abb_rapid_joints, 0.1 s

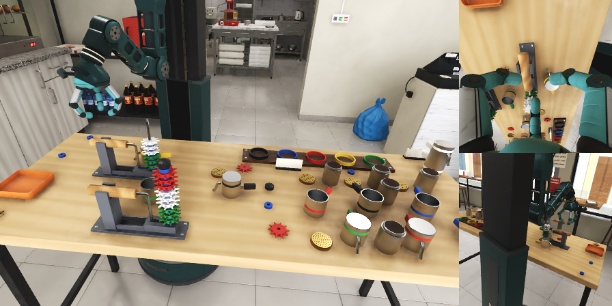R joints -1 -3 136 -13 -95 -165, 376 -18 198, -1 1 -100, -94 34 1, 50, tips 0 -33 138, 29 17 138, -29 17 138. Torso joints 839. Base. Camera 967 594 521, -82 -27 -51, -33 94 3
MoveAbsJ [-0.9,-3.5,135.6,-12.7,-94.5,-164.5], vmax, fine, tool0;
g_MoveTo 50.3;
Set_thumb [0.0,-33.1,138.1];
Set_index [29.0,16.7,137.7];
Set_middle [-29.1,16.8,138.0];
Set_torso [838.8];
Set_base [0.0,0.0,0.0];

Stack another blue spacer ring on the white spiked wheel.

MoveAbsJ [9.0,-5.2,129.7,-12.2,-86.3,-164.0], vmax, fine, tool0;
g_MoveTo 50.8;
Set_thumb [0.0,-33.2,138.1];
Set_index [28.7,16.5,137.7];
Set_middle [-29.7,17.2,138.4];
Set_base [-0.3,0.0,0.0];
